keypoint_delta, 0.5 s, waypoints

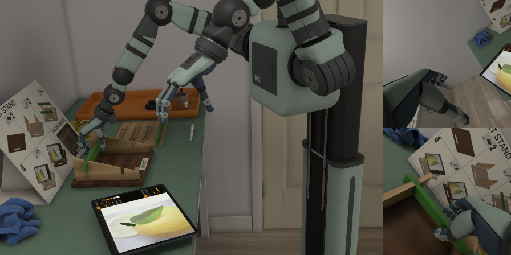R -358 614 1397, 5 100 0, -100 5 -1, 38, tips 12 14 105, 18 64 105, 3 65 105, -10 65 103. L -30 309 863, 0 100 0, 94 0 34, 81, tips 13 10 103, 18 -89 104, 3 -89 105, -11 -90 102. Base. Camera 688, -2 37 93, 100 6 0

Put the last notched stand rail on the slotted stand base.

R532458546504499501495499500t500499500i500500500m500500500r500500500 L501500500499500500499500500 B500500500
